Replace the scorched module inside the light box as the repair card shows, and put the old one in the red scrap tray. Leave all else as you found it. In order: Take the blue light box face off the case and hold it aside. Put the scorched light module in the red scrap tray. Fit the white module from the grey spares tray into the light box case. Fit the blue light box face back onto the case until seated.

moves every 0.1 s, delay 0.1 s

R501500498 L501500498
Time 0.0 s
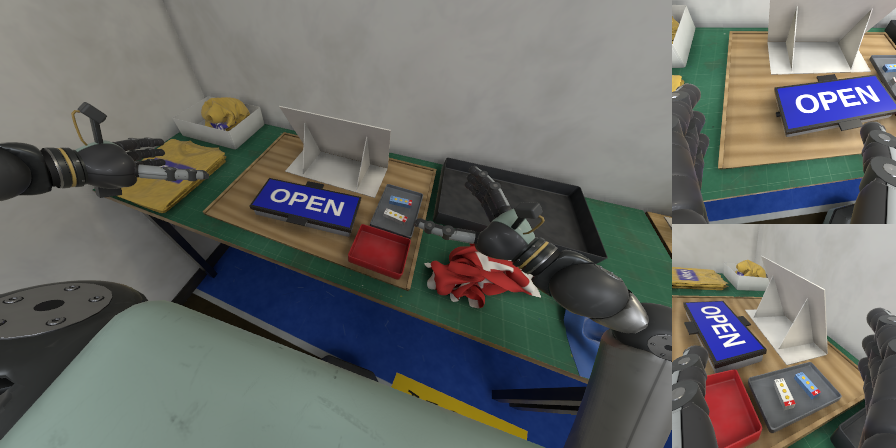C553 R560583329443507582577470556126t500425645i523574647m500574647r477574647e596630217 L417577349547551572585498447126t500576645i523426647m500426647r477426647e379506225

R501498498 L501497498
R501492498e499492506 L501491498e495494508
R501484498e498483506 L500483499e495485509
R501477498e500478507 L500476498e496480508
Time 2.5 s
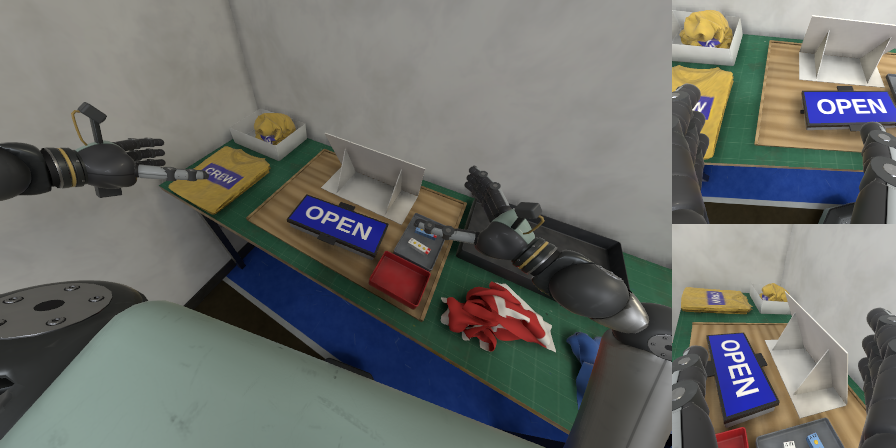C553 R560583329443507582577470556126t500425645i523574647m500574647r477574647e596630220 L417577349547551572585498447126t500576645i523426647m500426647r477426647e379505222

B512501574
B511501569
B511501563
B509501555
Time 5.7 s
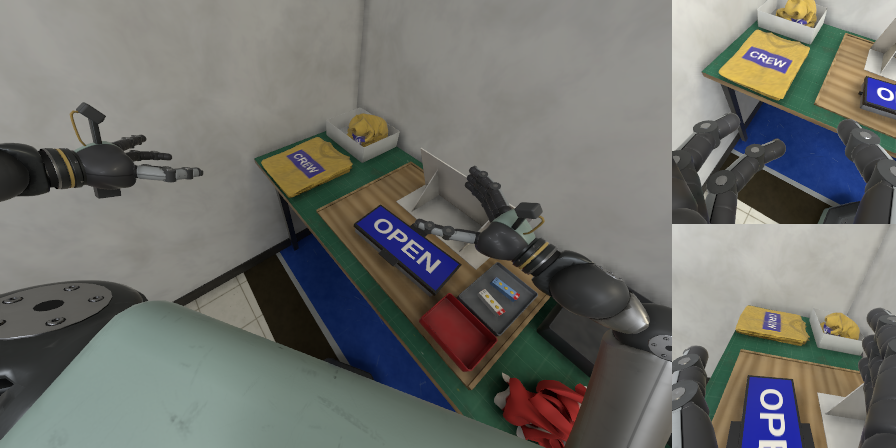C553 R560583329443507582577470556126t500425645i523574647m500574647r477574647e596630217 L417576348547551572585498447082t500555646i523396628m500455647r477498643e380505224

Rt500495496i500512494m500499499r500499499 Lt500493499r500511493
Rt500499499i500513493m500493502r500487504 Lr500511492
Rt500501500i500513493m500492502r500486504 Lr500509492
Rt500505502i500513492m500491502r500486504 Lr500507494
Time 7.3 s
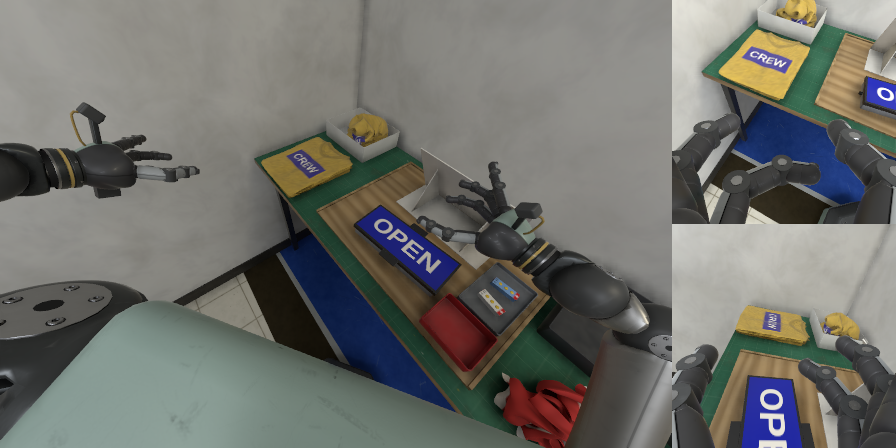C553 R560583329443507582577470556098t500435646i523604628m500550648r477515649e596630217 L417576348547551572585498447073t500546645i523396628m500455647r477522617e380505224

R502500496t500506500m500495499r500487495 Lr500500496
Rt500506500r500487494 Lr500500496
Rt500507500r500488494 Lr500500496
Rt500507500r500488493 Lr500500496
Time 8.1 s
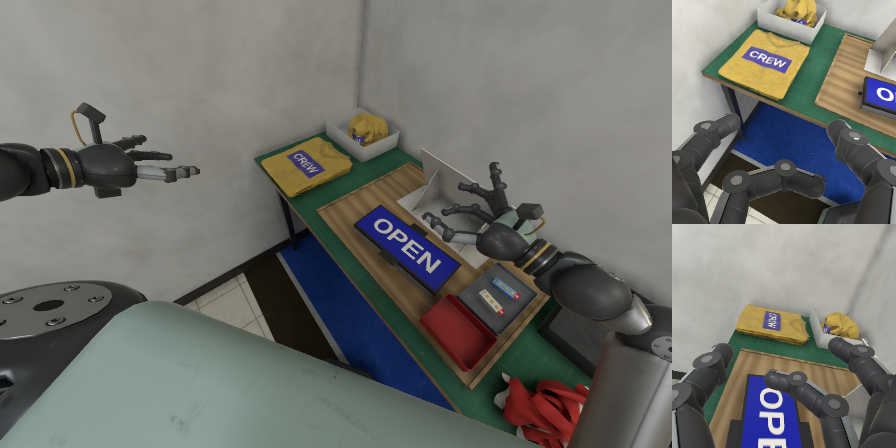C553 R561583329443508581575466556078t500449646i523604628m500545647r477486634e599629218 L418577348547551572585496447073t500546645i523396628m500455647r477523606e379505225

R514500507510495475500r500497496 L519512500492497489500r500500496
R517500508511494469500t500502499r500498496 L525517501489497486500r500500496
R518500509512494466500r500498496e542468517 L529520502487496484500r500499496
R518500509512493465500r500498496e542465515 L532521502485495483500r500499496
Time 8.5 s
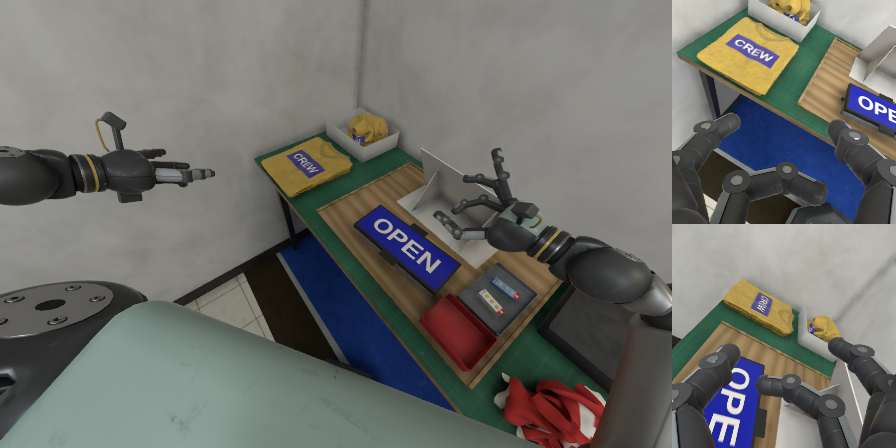C553 R565583332442518580555437554074t500454645i523604628m500545647r477482630e608623222 L425582349552552568585478452073t500546645i523396628m500455647r477523602e375508231

R519500509512492465500r500498496 L533520501483495483500r500499497
R519500509513491465500r500498496e531464516 L534519500482494483500
R519501509512490466500r500499496e530462513 L534518500482494484500r500500499
R519500508512488466500r500499496 L535518500481495485500
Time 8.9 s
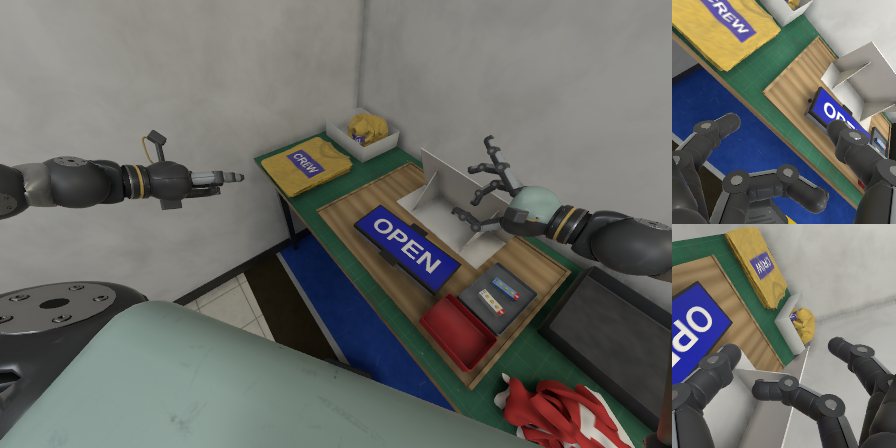C553 R573583337446533578507410543073t500454645i523604628m500545647r477480625e625608226 L439591350560553559578447468073t500546645i523396628m500455647r477522598e369514243

R518500508511487466500r500499496e519467519 L535517500480495486500
R518500509510486467500r500499496e519463518 L535516499479494487500
R519500510510485467500r500499496e514466520 L536515498479494488500
R519500509509483467500r500499496e512465521 L537514497478493489500
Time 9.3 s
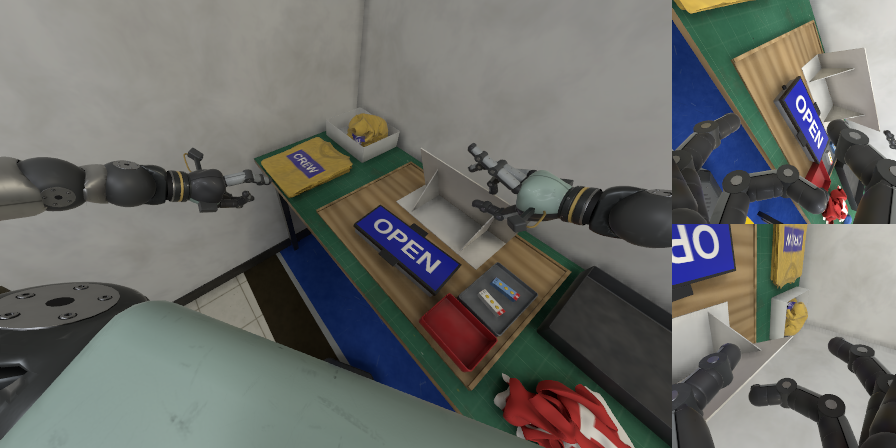C553 R581583342453548574448417521073t500454645i523604628m500545647r477478619e637589231 L456600350568556547564423498073t500546645i523396628m500455647r477522598e365526262

R518500509508482467500r500499496e510463523 L537514496478493490500
R518500509507481469500r500499496e508464521 L536514496478493492500
R518500509507480469500r500500496e505465522 L537513495477493493500
R519500509506479469500r500500496e503466521 L537513494477493495500
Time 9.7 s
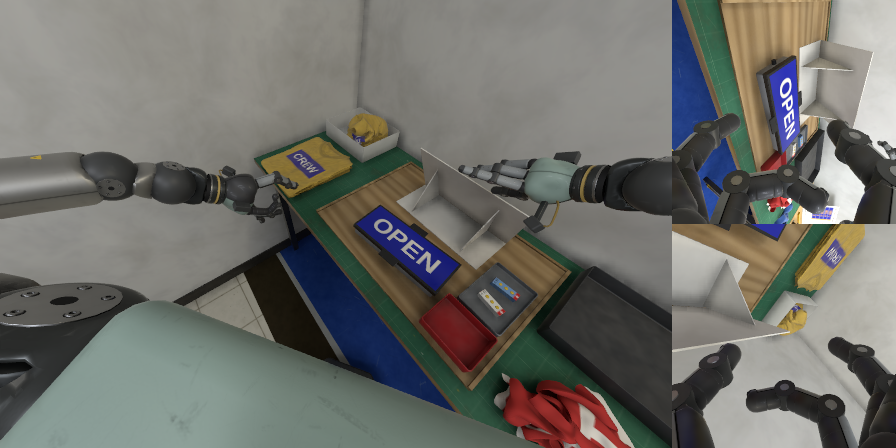C553 R588584347460560569415447496073t500454645i523604628m500545647r477478615e641576235 L470605349572559536553420527073t500546645i523396628m500456647r477522598e364537274

R518500509506478470500r500500496e500467523 L537513493477492496500
R518499509505477471500r500500496e498467524 L538512492477491497500
R518500509504476472500r500500496e496469524 L538512491477490498500
R518500510503475471500r500500496e494464525 L538514490477489500500
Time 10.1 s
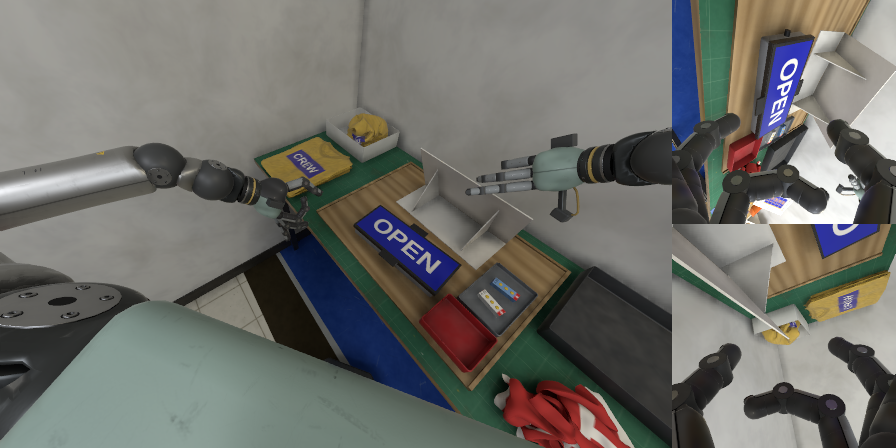C553 R595584351468571563407490463073t500454645i523604628m500545647r477477609e642561240 L486611346572565523542432559073t500546645i523396628m500456647r477522598e369556290

R517500509502474472500r500500496 L537513491477488502500
R518499509501473473500r500500496e489461525 L537513490477487503500
R517501509500473475500r500500496e487456523 L536514489479486504500
R519498510500471475500r500500496e484461525 L537514488479483506500
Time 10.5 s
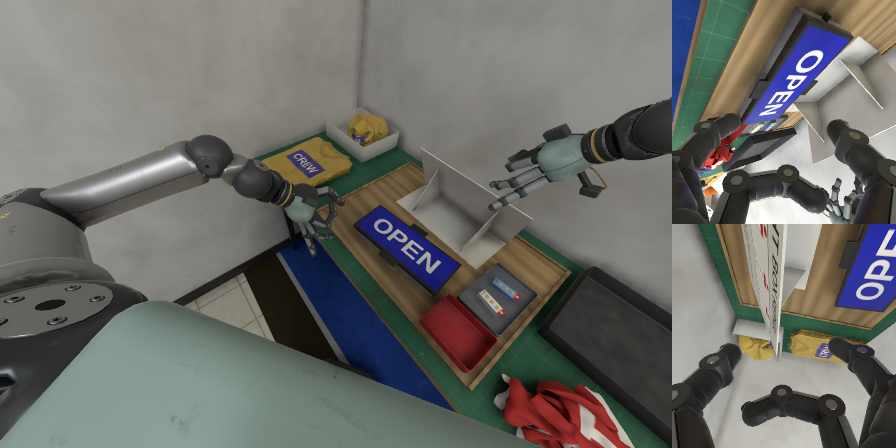C553 R604584357478582553438530428073t500454645i523604628m500545647r477477604e639541248 L503618342567573511527461588073t500546645i523396628m500456647r477522597e389576311

R518500509499470475500r500501496e480467529 L537513488480481507500
R518500510498470476500r500501496e477467529 L536511488482480508500e552508533
R518501509498470478500e475471530 L534512488483479509500e550492532
R517500509497469479500e473477532 L532510490486477509500e547480529
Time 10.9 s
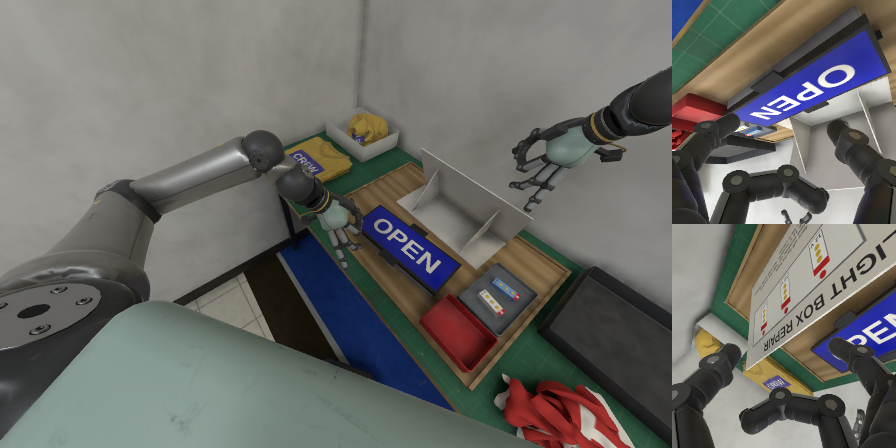C553 R611584362487589543490542410073t500454645i523604628m500545647r477478598e632527256 L519624338556582507502490599073t500546645i523396628m500456647r477522597e411578326

R517500509495468479500r500500499e467475535 L531510490488476509500e547474526
R517500510494468480500e462476537 L530509490491474508500e547471523
R517499509494468482500 L527508492493473507500e548469518
R517499509493468482500 L526508493495473507500e552471513
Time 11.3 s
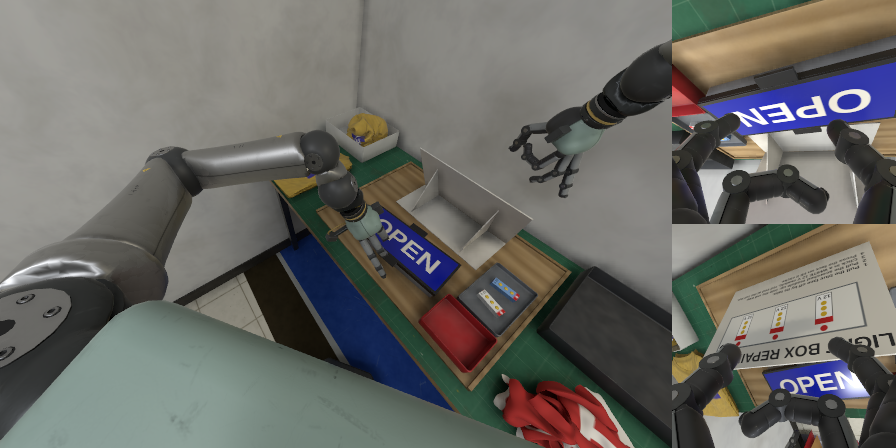C553 R618585366496594534539533414073t500454645i523604628m500545647r477478598e623519264 L530628335544589511470503595073t500546645i523396628m500456647r477522597e427569335

R517500509493468482500 L525509493496474507500e553474508
R515506507493470483500 L520514494497480505500e541481503
R512512505494474485500 L513518496498487503500e525492500
R507515502497484490500 L506516497499493501500e508501500
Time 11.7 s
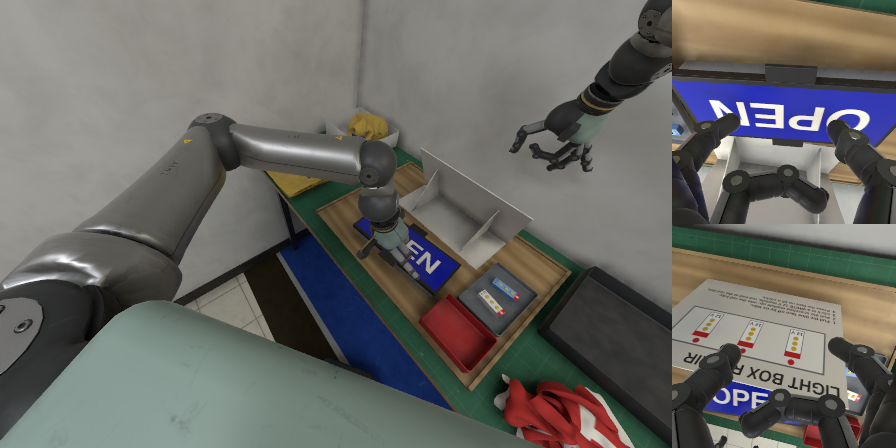C553 R626586371509597524583506444073t500454645i523604628m500545647r477478597e607516278 L540634333529594519436504577073t500546645i523396628m500456647r477522597e452557339

R502515498499494496500 L501510497500498500500e499503500
R501510495 L500505497e496503500
R501504496 Le495505500
hold
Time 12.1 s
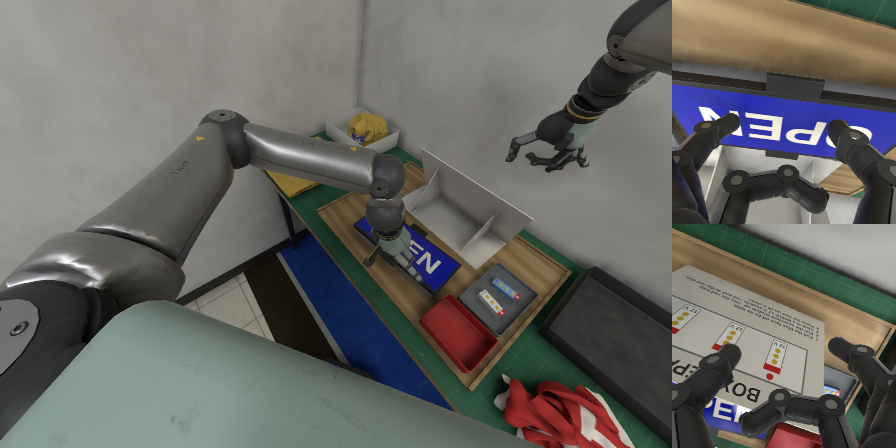C553 R627591372512597523588500453073t500454645i523604628m500545647r477478597e607517278 L541638333528594520433504574073t500546645i523396628m500456647r477522597e454557338

hold
hold
hold
R494500495500501500500
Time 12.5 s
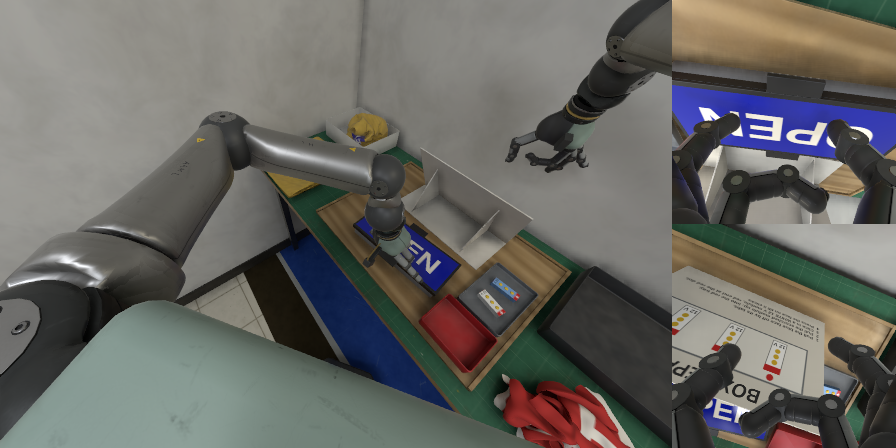C553 R627591372512597523588500453073t500454645i523604628m500545647r477478597e607517278 L541638333528594520433504574073t500546645i523396628m500456647r477522597e453557338

R486499493500503500500
R474496491500506500500
R462492489499508499500
R456484489499508499500
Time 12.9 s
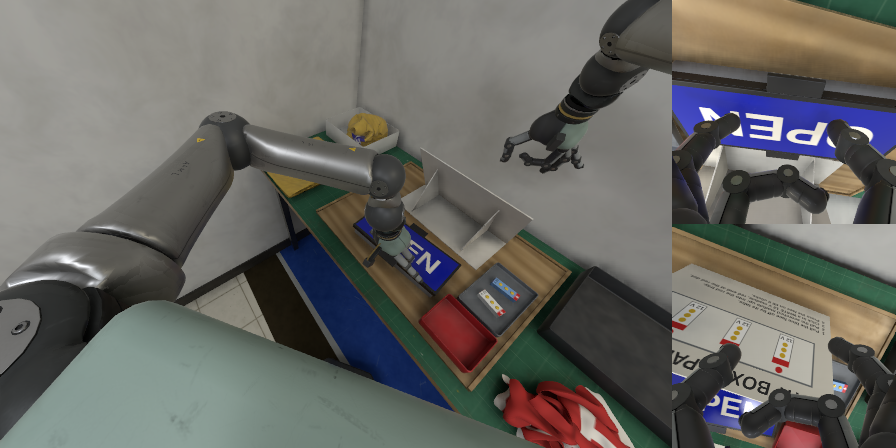C553 R621590371514597522586500449073t500454645i523604628m500545647r477478597e607515277 L541638333528594520433504574073t500546645i523396628m500456647r477522597e453557338

R454478489500509499500
R453480489500510499500e468483510
R452489489499509500500e464484512
R457509489499508500500
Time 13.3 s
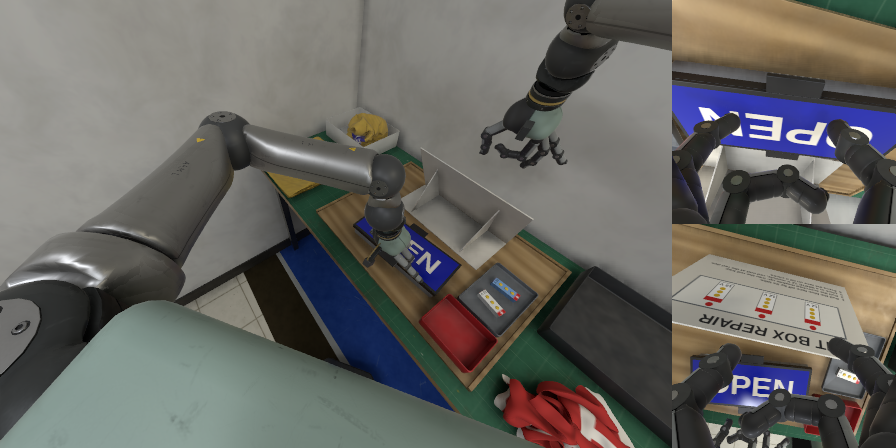C553 R598581366519596519577498436073t500454645i523604628m500545647r477478597e598505277 L541638333528594520433504574073t500546645i523396628m500456647r477522597e453557338

R463529490500508499500
R471542492500507499500
R475547493500505500500
R480548493500504500500
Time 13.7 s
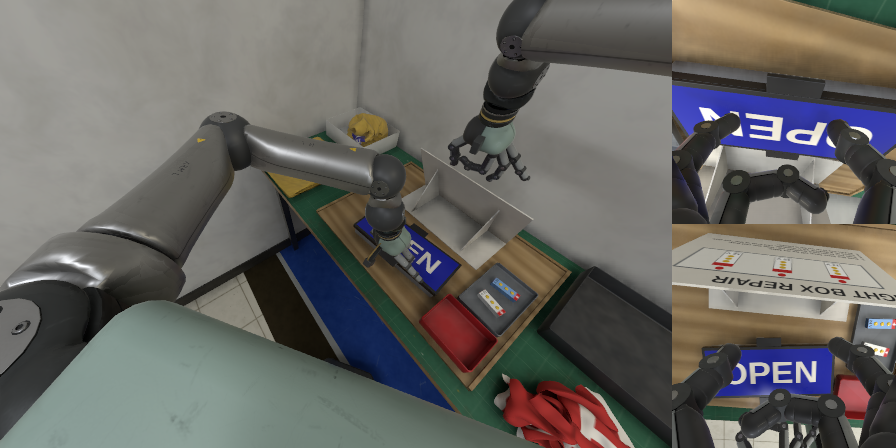C553 R584592364522596517570496429073t500454645i523604628m500545647r477478597e596509281 L541638333528594520433504574073t500546645i523396628m500456647r477522597e454557339

R483549493500503500500
R484550494500503500500
R485550495500503500500
R488547495500502500500
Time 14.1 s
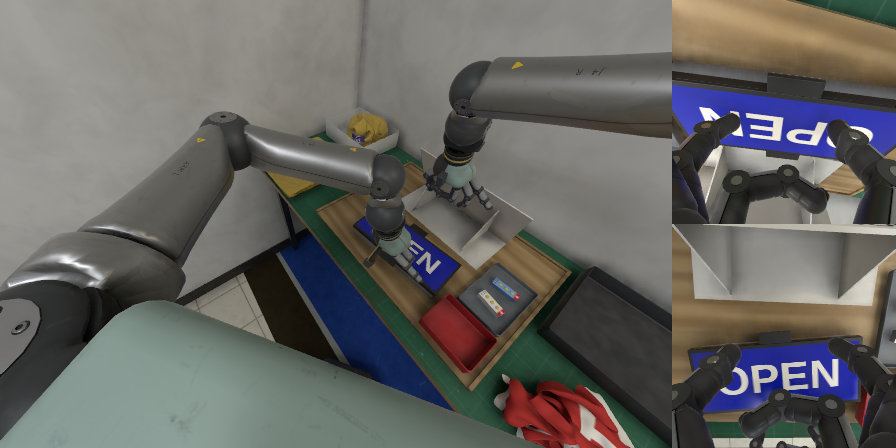C553 R575616362523596515565496424073t500454645i523604628m500545647r477478597e593523290 L541638333528594520433504574073t500546645i523396628m500456647r477522597e454557338

R491543495501501500500
R495531496501501500500
R499519497
R501508498
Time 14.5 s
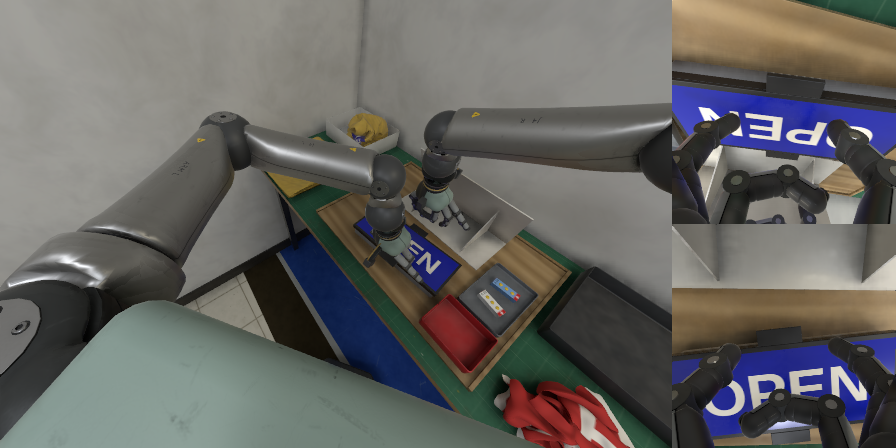C553 R571632361524596515564496423073t500454645i523604628m500545647r477478597e592530292 L541638333528594520433504574073t500546645i523396628m500456647r477522597e454557338

hold
R501500498
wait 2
R500503498 L500502499501500499500
R500508498 L499504498503501498500
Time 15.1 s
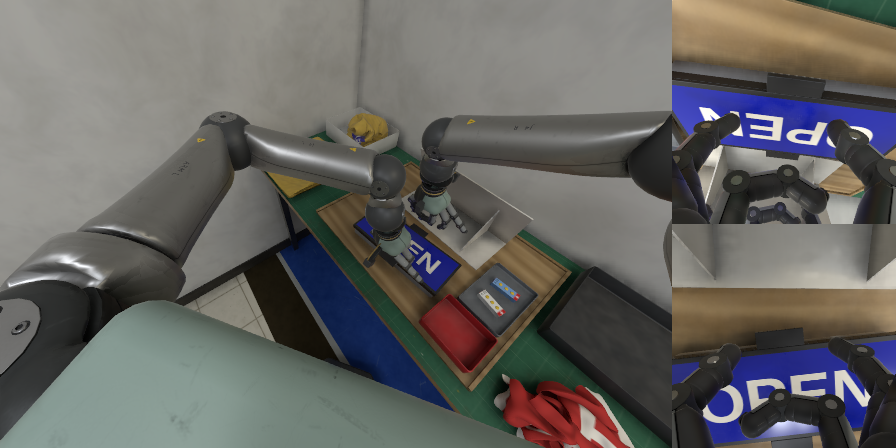C553 R571634361524596515564496423073t500454645i523604628m500545647r477478597e591532293 L541638333529594520433504574073t500546645i523396628m500456647r477522597e453558338

R499515499500499500500 L497508498505501496500
R499521500 L496512499507501494500
R499522499501499500500 L495515499508502493500
R498521499501499501500 L495515499507502493500
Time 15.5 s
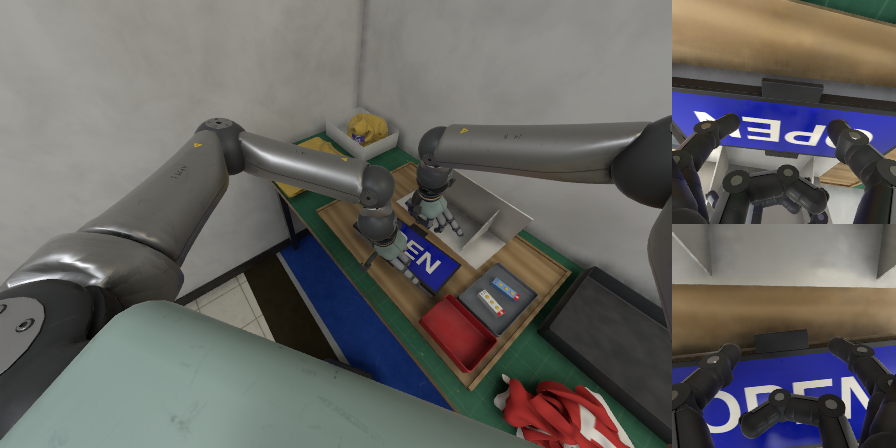C553 R570641362524596515564496424073t500454645i523604628m500545647r477478597e590537295 L540642333536590527435503576073t500546645i523396628m500456647r477522597e447563338

R498519497 L497516499505501496500
R499516496500499500500 L501516500503501498500
R500512496 L503515500
R500508497 L502511499
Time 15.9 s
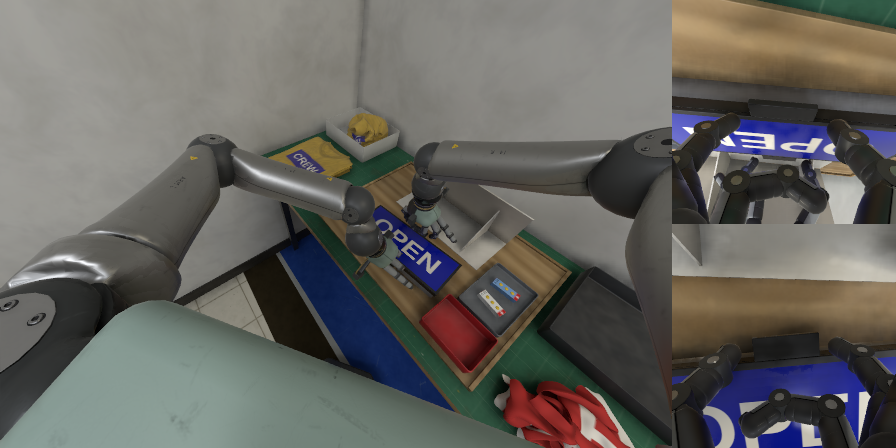C553 R570648361523596515565497424073t500454645i523604628m500545647r477478597e590541295 L539648334541586531437502578073t500546645i523396628m500456647r477522597e444568337

R500504497 L501505499
hold
hold
hold
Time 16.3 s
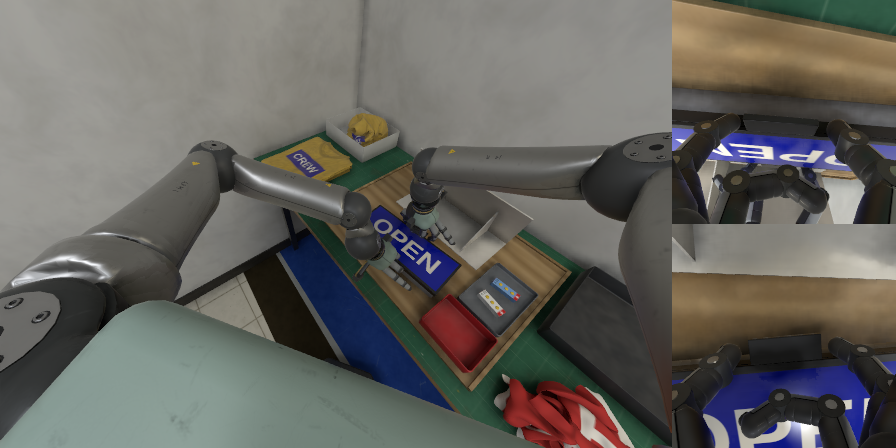C553 R569651361523596516565497424073t500454645i523604628m500545647r477478597e590542296 L539651334541585532437502578072t500546645i523396628m500456647r477522597e443570337

Rt500500501
Lm500508500
Lt500495500m500511500
Lt500484499m500510500
Rt500501500 Lm500510500
Rt500501499 Lm500510500
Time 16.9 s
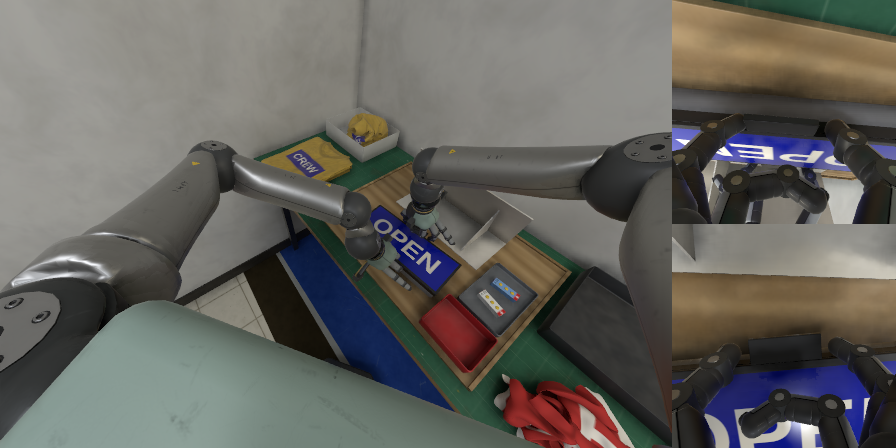C553 R569650361523596516565497424074t500454646i523604628m500545647r477478597e590542296 L539651334541585531437502578063t500542645i523396628m500461647r477522597e443570337

L501500499t500496500m500511500
Rt500501498 Lm500512499
R501501498
Rt500500499 Lm501511499
Rt500499501
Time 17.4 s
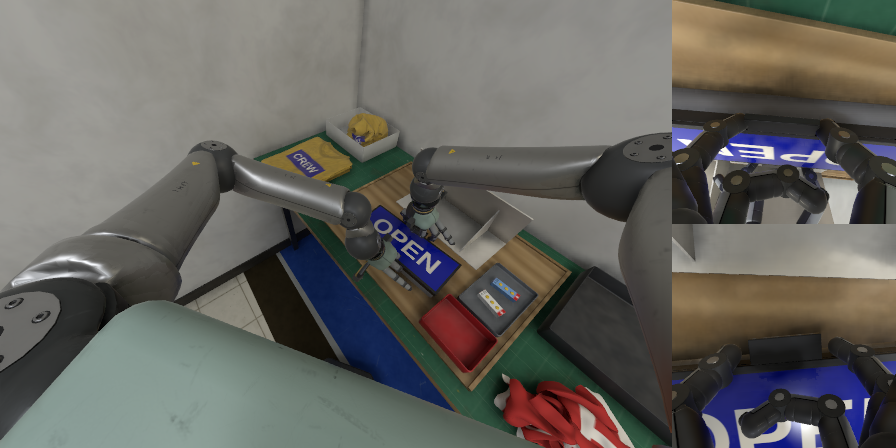C553 R569651361523596516565497424073t500455644i523604628m500545647r477478597e590543296 L539651334541585531437502578056t500536645i523396628m500463648r477522597e443570337

hold
Rt500499503
hold
Rm500491500
Rt500504499m500489500
Rt500517498m500489500
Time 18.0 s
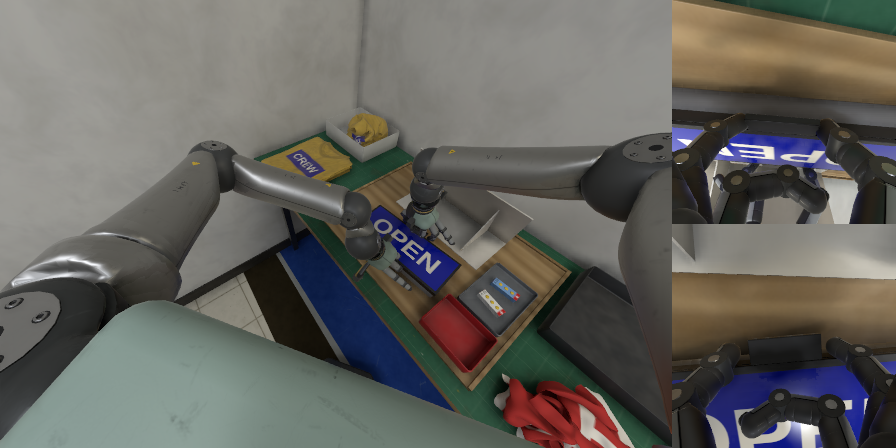C553 R569651361523596516565497424070t500453646i523604628m500541647r477478597e590543296 L539651334541585531437502578056t500536645i523396628m500463648r477522597e443570337

Rm500490500
Rm500490500
Rt500506499m500489499
Rt500505499m500488499
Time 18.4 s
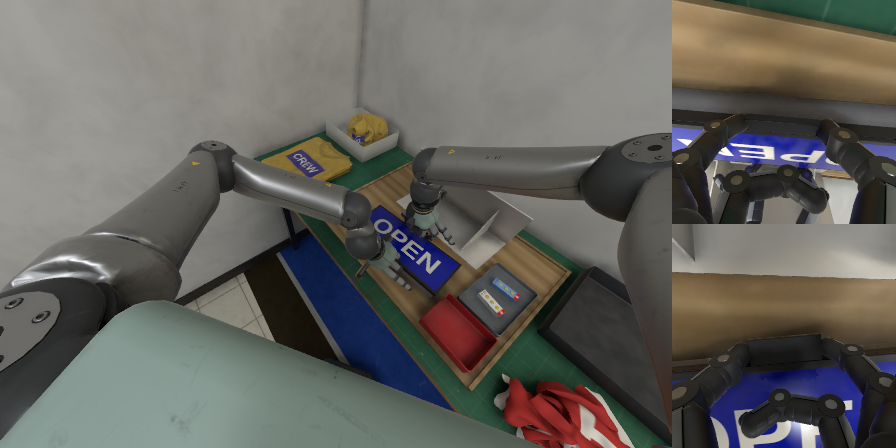C553 R569651361523596515565496424056t500463645i523604628m500536648r477478597e589543296 L539651334541585531437502578056t500536645i523396628m500463648r477522597e443570337

hold
Rm501489499
Rt500505499m501489499
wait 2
R500497498 L501497499
R500494498 L501494499
R500491499 L501491499
R500488498 L501488499
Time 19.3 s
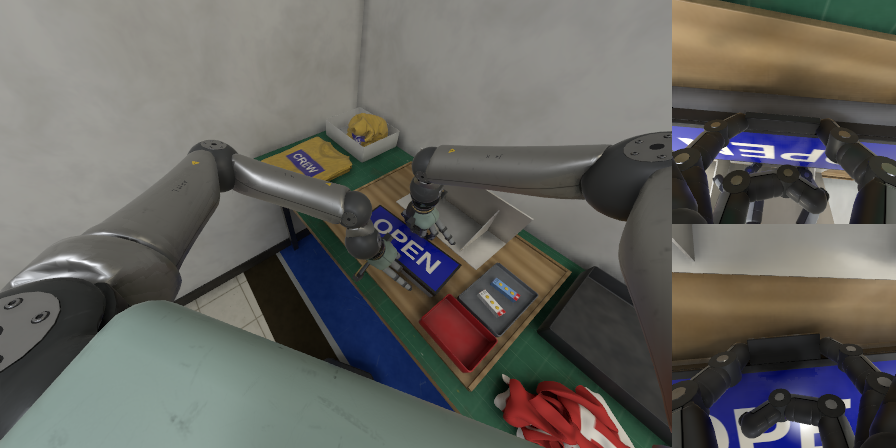C553 R569650361523596515565496425056t500463645i523604628m500536648r477478597e589542296 L539651334541586531437502578056t500536645i523396628m500463648r477522597e443570337

R500488497 L501488498
R501490498 L501489498
R501494498 L502493498
hold
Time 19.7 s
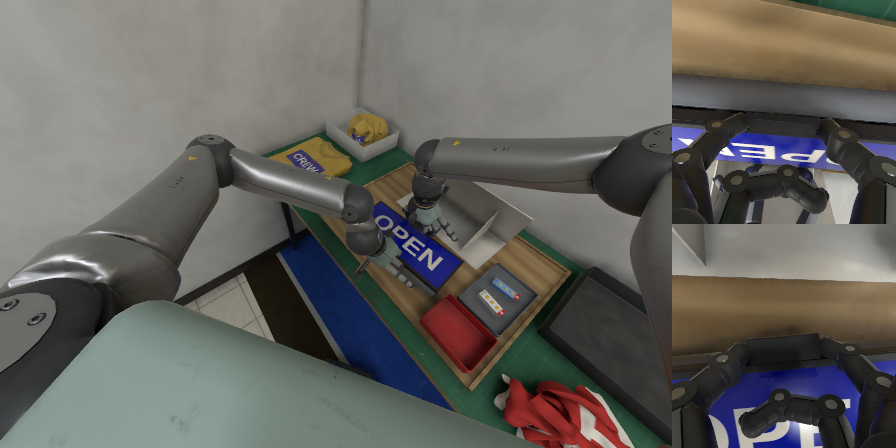C553 R569645361523596516565497425056t500462645i523604628m500536648r477478597e590539295 L539646334541585532437502578056t500537645i523396628m500463648r477522597e443567337

L501499498
hold
R500500496
R499499493 L499499494e495498500
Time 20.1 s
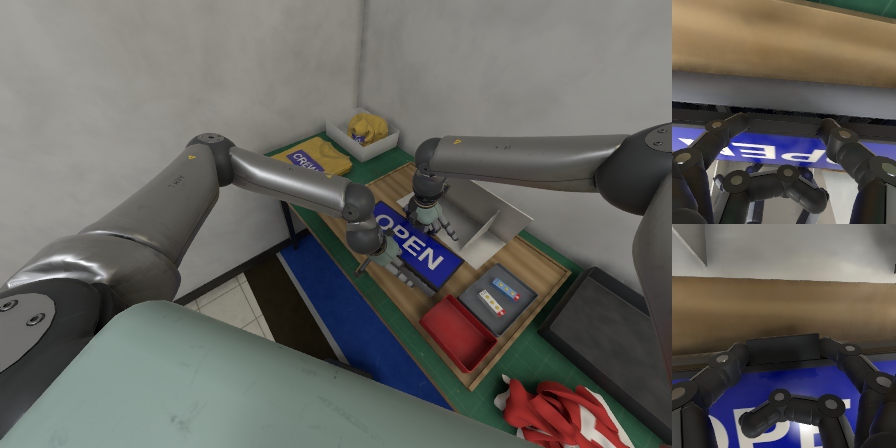C553 R569645361523596516565497425056t500462645i523604628m500536648r477478597e590539295 L539645334541585531437502578056t500537645i523396628m500464648r477522597e443567337

R496499488 L497499489
R492499480 L493498480
R488499471 L488498471
R483499463 L483498463
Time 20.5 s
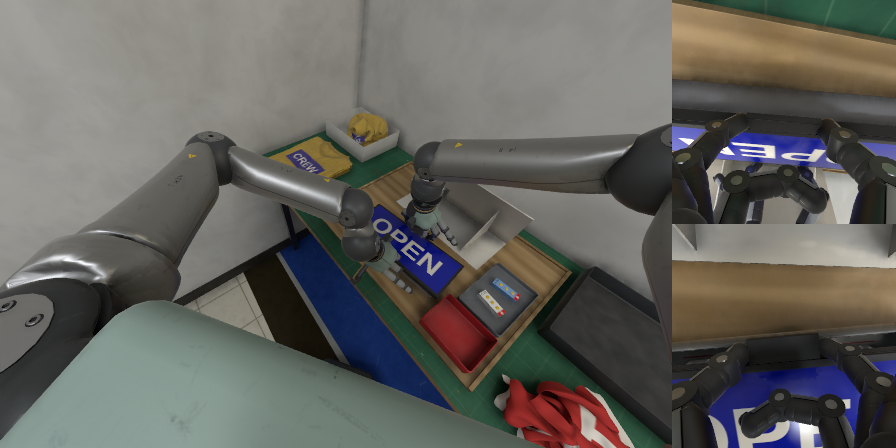C553 R566644353523596516565497424056t500462645i523604628m500536648r477478597e593537293 L536645327542585532437502578056t500537645i523396628m500463648r477522597e443566337

R479499458 L480499458e498501500
R479499457500500500500 L480500456
R481500461 L482500459e511495502
R486502470 L487501468e513488503
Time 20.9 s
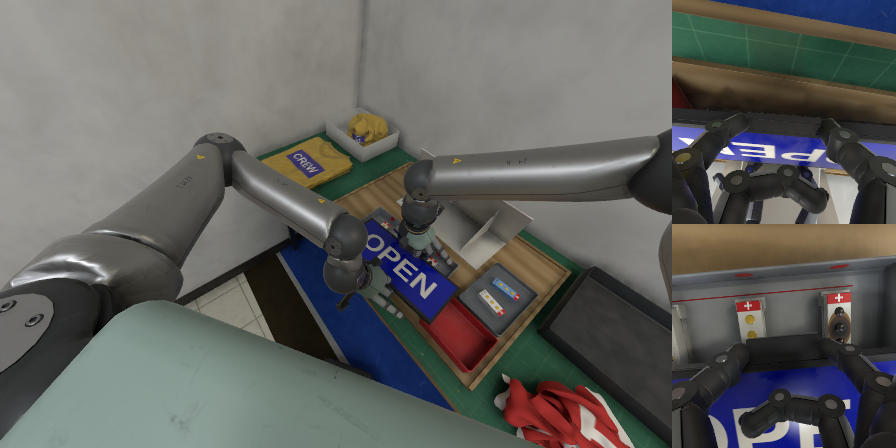C553 R558644339523596516565497424056t500462645i523604628m500535648r477478597e595536293 L528645312542585532437502578056t500537645i523396628m500464648r477522597e447567338

R490504479500500501500 L491503476e511487503
R494507487 L495506485e503492501
R498508494 L499508492e494498501
R499505497 L500505495e488501501
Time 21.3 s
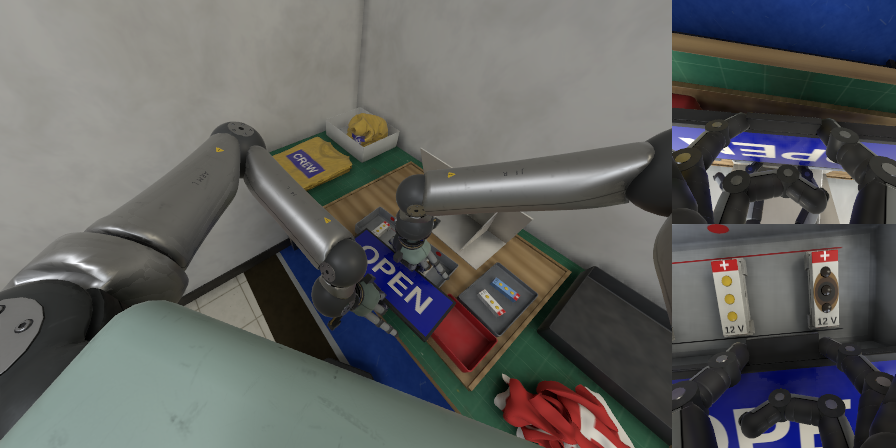C553 R554647331523596516565497424056t500462645i523604628m500535648r477478597e594538293 L524647305542585532437502578056t500537645i523396628m500464648r477522597e457561338

hold
R500500498500500500500
R501500498
Rt500491500m500509500
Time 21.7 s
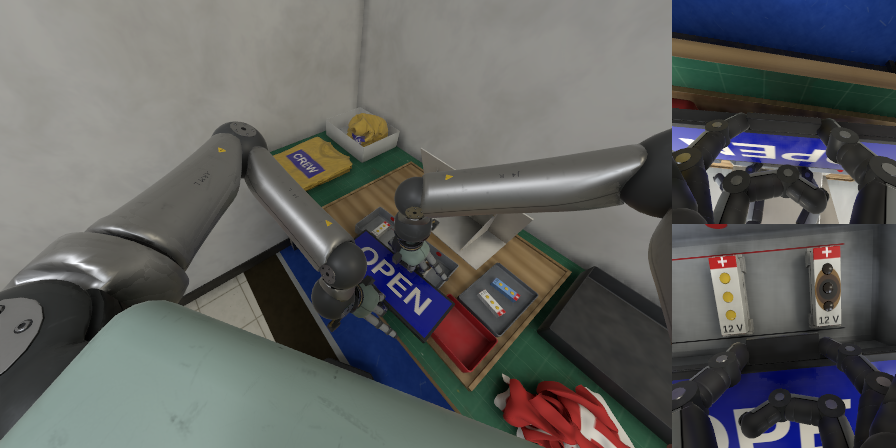C553 R554647331523596516565497424056t500462645i523604628m500535648r477478597e594538293 L524648304542585532437502578056t500537645i523396628m500464648r477522597e457561338

Rt500484499m500513500
Rt500478498m500514500
Rt500478497m500507500
Rm500499500
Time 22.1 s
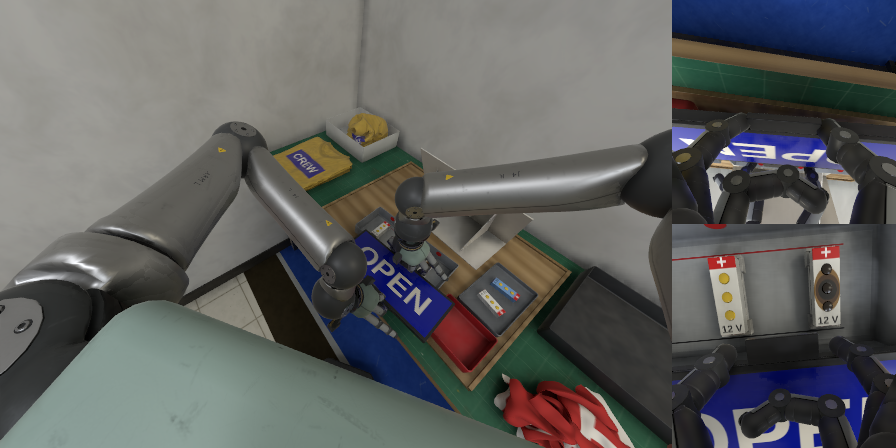C553 R554647331523596516565497424083t500447644i523604628m500547648r477478597e594538293 L524648304542585532437502578056t500537645i523396628m500464648r477522597e457561338

Rt500498500m500496500
Rt500514502
Rt500524502
Rt500524501
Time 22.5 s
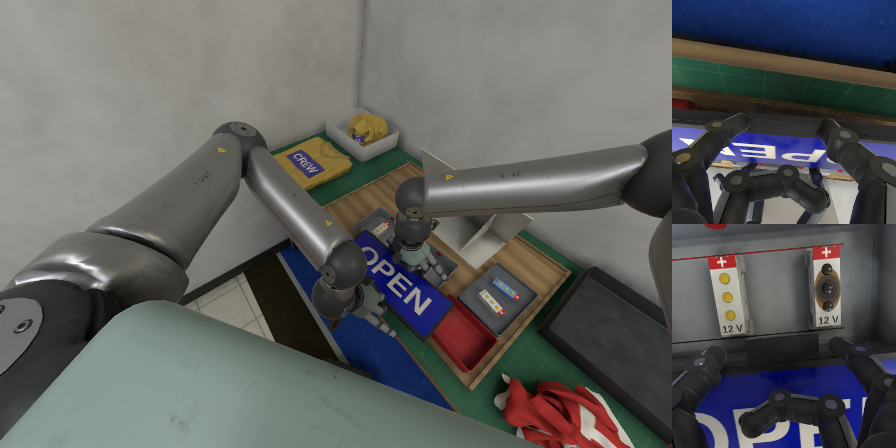C553 R554647331523596516565497424078t500449645i523604628m500545648r477478597e594538293 L524648304542585532437502578056t500537645i523396628m500464648r477522597e458561338

Rt500523499
Rt500520497
Rt500510498
Rt500496500 L501499497
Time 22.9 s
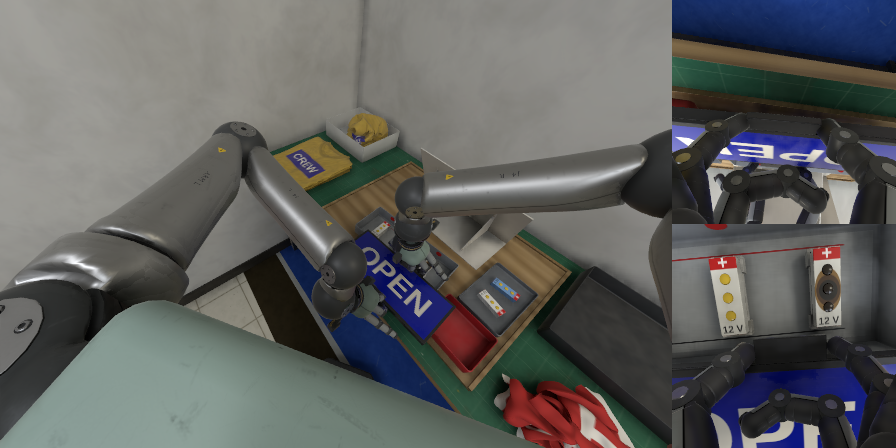C553 R554648331523596516565497424058t500470644i523604628m500545648r477478597e594538293 L524648304542585532437502578056t500537645i523396628m500464648r477522597e457561338

R501499498t500481500m500498500
R501493499t500475501
R503486500t500475499m500499500
R507477503499500502500t500487500
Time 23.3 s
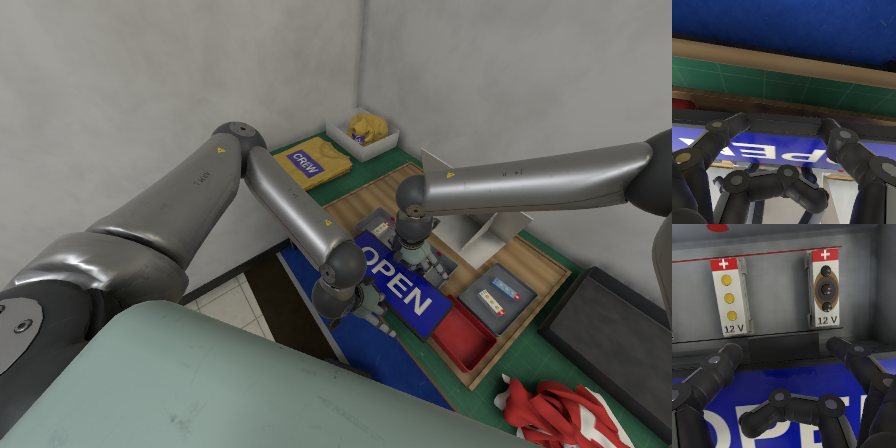C553 R554646331523596516565497424074t500452645i523604628m500543648r477478597e594537293 L524648304542585532437502578056t500537645i523396628m500464648r477522597e457561338

R510470506497500505500t500502500m500501499
R515467509493499511500t500509501
R518466512490499516500t500510501
R516473511491500514500
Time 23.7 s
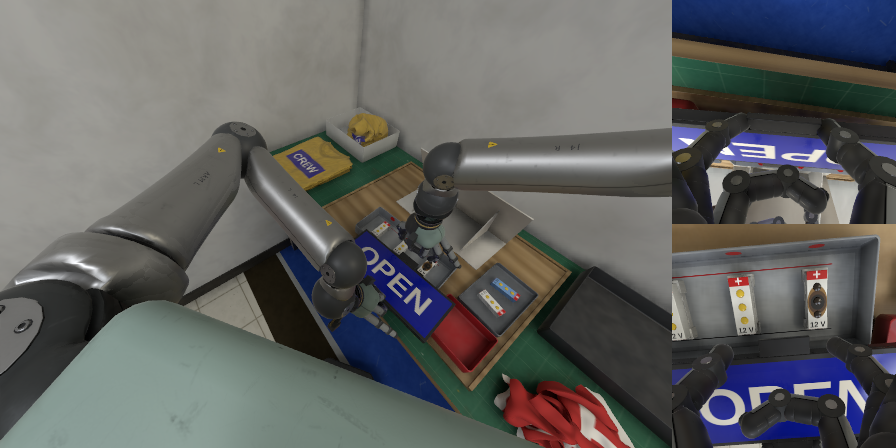C553 R559632335511599509566499425077t500449645i523604628m500544647r477478597e603531288 L524648304542585532437502578056t500537645i523396628m500464648r477522597e457561338

R510484506494500509500t500504500
R504492502497500505500
hold
R501500498500500500500
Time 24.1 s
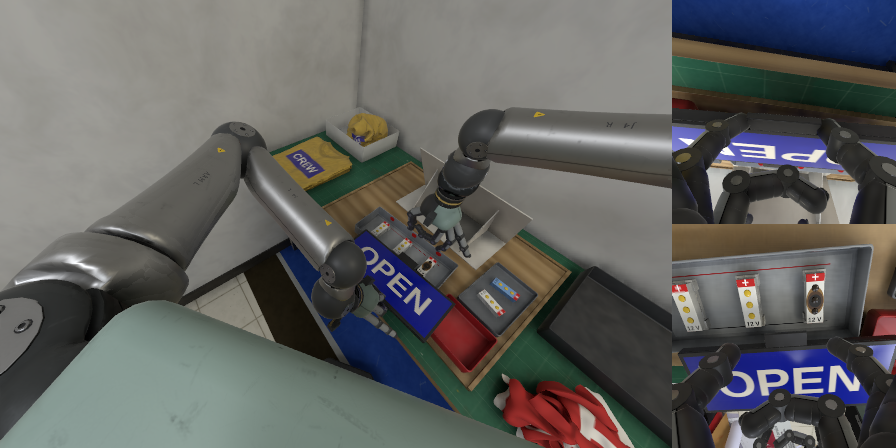C553 R562626338499600501566501425073t500454645i523604628m500544647r477478597e609529282 L524648304542585532437502578056t500537645i523396628m500464648r477522597e457561338

hold
Rt500510500m500492500
Rt500518500m500487500
Rm500488500
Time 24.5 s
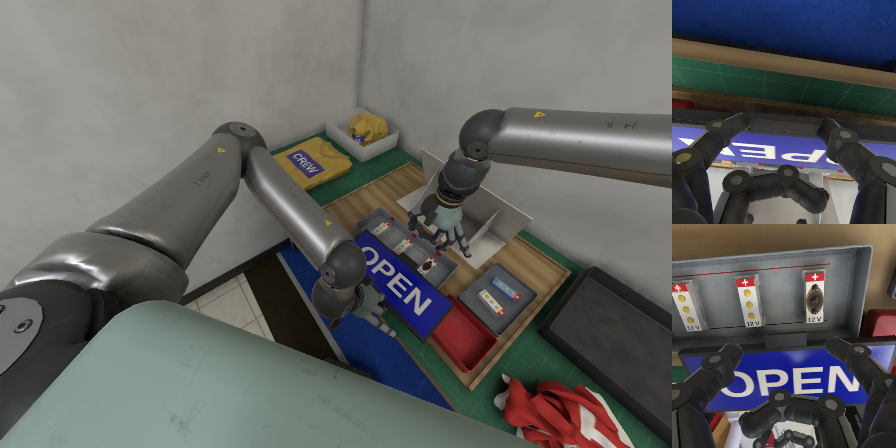C553 R562626338499600501566501425059t500461645i523604628m500538647r477478597e609529282 L524648304542585532437502578056t500537645i523396628m500464648r477522597e457561338

Rm500489499
Rm500492499
hold
hold
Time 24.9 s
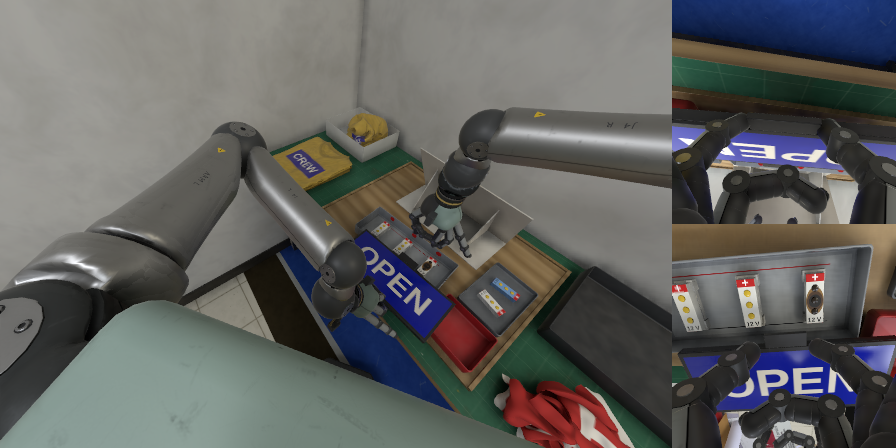C553 R562626338499600501566501425039t500471645i523604628m500528647r477478597e609529282 L524648304542585532437502578056t500537645i523396628m500464648r477522597e457561338

hold
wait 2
R503506496
R506514494
R511525489e499512504
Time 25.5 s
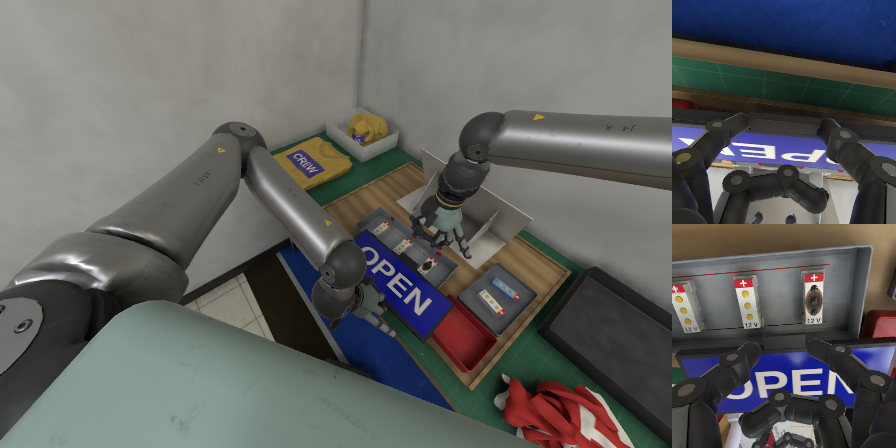C553 R563629337499600501566501425037t500471645i523604628m500526646r477478597e610530282 L524648304542585532437502578056t500537645i523396628m500464648r477522597e457561338

R515534486
R516539485
R515538485500500499500
R510533489
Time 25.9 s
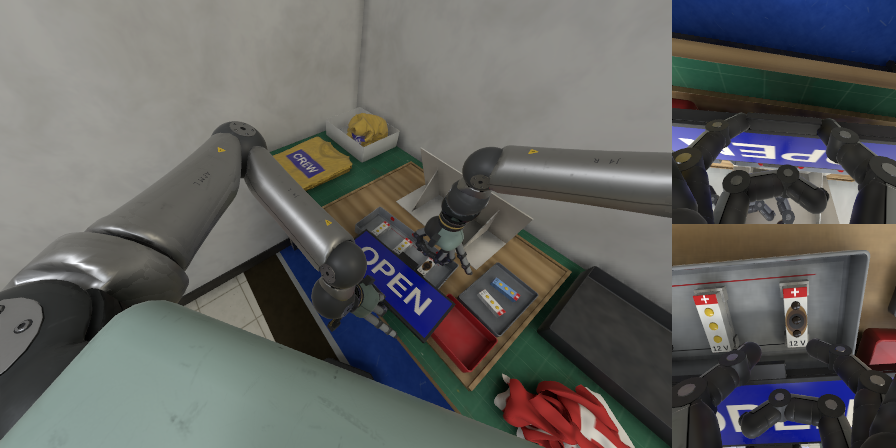C553 R569643332500600501566501425037t500471645i523604628m500526646r477478597e614536281 L524648304542585532437502578056t500537645i523396628m500464648r477522597e457561338

R506526493
R503520496
R501515498
R500509498
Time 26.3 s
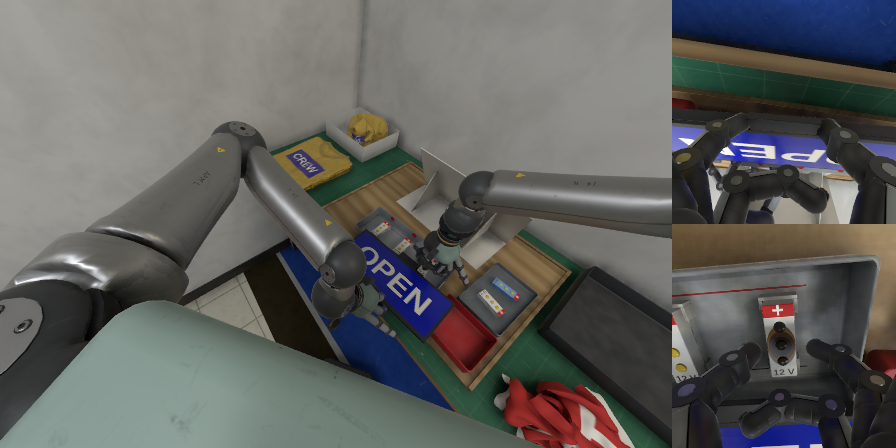C553 R571654330500600500566500425037t500472645i523604628m500526646r477478597e615544281 L524648304542585532437502578056t500537645i523396628m500464648r477522597e457561338

hold
hold
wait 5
Rt500509500m500494502
hold
